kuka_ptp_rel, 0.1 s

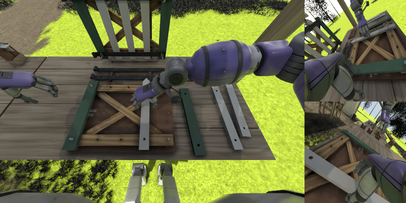R joints 106 34 -108 117 82 -37 -9, 355 32 910, -2 0 -100, -1 100 0, 61, tips 15 9 125, 21 84 126, 4 85 125, -13 85 122. L joints 87 100 -77 101 128 -61 -72, 352 430 990, 0 0 -100, -50 87 0, 55, tips 15 -12 125, 21 -81 126, 4 -82 126, -12 -82 122. Torso joints 463. Base. Head 0 60. Camera 138 0 1332, 50 0 -87, 0 -100 0

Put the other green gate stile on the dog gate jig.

R: PTP_REL {A1 0.81, A2 4.57, A3 -0.27, A4 2.33, A5 2.52, A6 -0.08, A7 -4.42}
R: GRIP(61.2)
L: PTP_REL {A1 -0.15, A2 -0.18, A3 -0.22, A4 -0.20, A5 0.01, A6 0.13, A7 -0.15}
SET_torso({t1 1.2})
